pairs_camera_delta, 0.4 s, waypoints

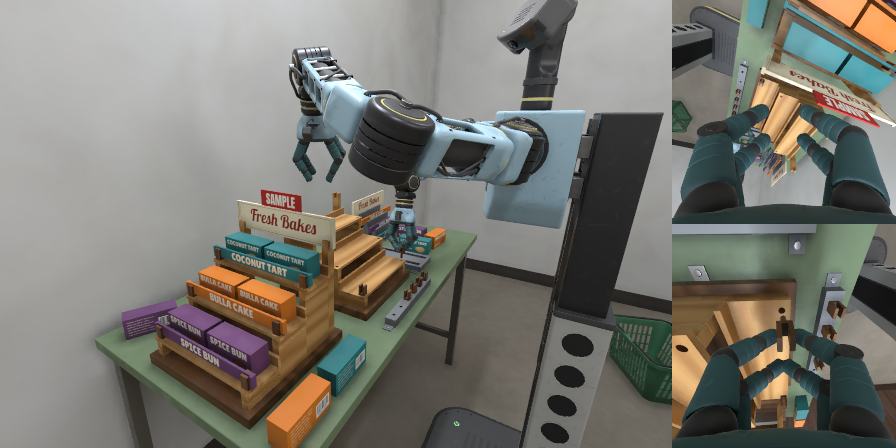R 219 78 1154, -9 99 7, 84 11 -54, 11, tips 19 -12 130, 19 15 130, -19 4 127, -19 -5 127. L -35 -117 764, 5 85 53, -98 -5 17, 30, tips 19 23 131, 19 -23 131, -19 -23 131, -19 23 131. Base. Camera 532, 0 -95 -31

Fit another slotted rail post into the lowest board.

R: position x=+0 y=+1 z=+4 rotation rx=+0.1 ry=+0.1 rz=-0.3 grip=-11 thumb thumb_x=+0 thumb_y=+21 thumb_z=-11 index index_x=+0 index_y=-33 index_z=-20 middle middle_x=+0 middle_y=-25 middle_z=-17 ring ring_x=+0 ring_y=+25 ring_z=-17 | L: position x=+0 y=+0 z=+0 grip=+1 thumb thumb_x=+0 thumb_y=+0 thumb_z=+0 index index_x=+0 index_y=-1 index_z=+0 middle middle_x=+0 middle_y=+0 middle_z=+0 ring ring_x=+0 ring_y=+0 ring_z=+0 | base forward=+0 left=+0 turn_left=+0.0
